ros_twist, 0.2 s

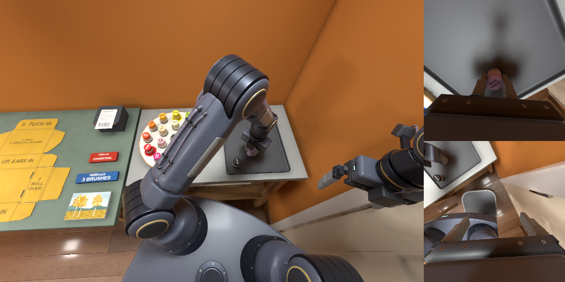R 261 -229 313, 0 0 -100, 0 -100 0, 110. L 453 5 36, 0 0 -100, -32 -95 0, 31. Base. Head 22 58. Camera 36 25 729, 49 20 -85, 38 -93 0

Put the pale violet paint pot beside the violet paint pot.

right_twist: {linear: {x: 0.000, y: 0.000, z: 0.000}, angular: {x: 0.00, y: 0.00, z: 0.00}}
right_gripper: {position: 0.110}
left_twist: {linear: {x: -0.010, y: 0.022, z: 0.147}, angular: {x: 0.00, y: 0.00, z: 0.02}}
left_gripper: {position: 0.021}
cmd_vel: {linear: {x: 0.000, y: 0.000}, angular: {z: 0.00}}
head: {pan: 0.00, tilt: 0.00}
